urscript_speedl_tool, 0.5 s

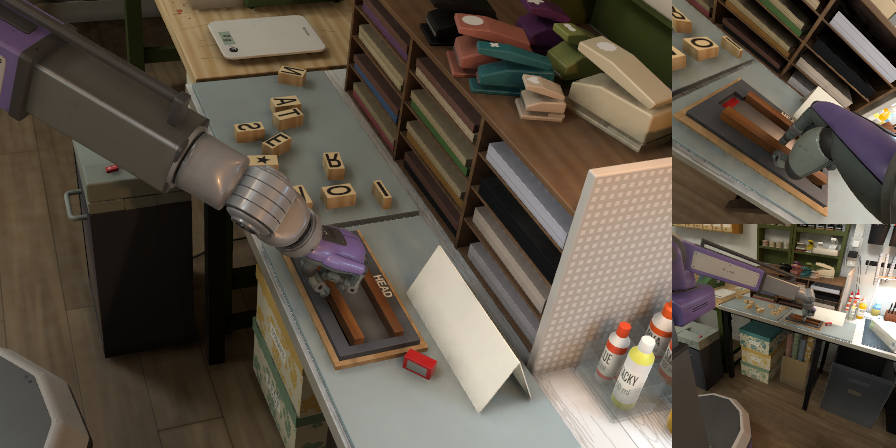R 63 818 906, 1 100 8, 93 -4 37, 0, tips 15 38 121, 16 62 122, 7 33 70, -8 28 64, -17 31 57. Base. Camera 1613, 5 61 79, 100 -8 0

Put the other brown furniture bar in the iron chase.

speedl(in_tool([0.001, -0.003, -0.001, -0.01, -0.04, 0.03]), a=5)
rq_move(255)
set_thumb([0.000, 0.000, 0.000])
set_index([0.000, 0.000, 0.000])
set_middle([0.000, 0.000, 0.000])
set_ring([0.000, 0.000, 0.000])
set_little([0.000, 0.000, 0.000])
set_base([0.000, 0.000, 0.000])
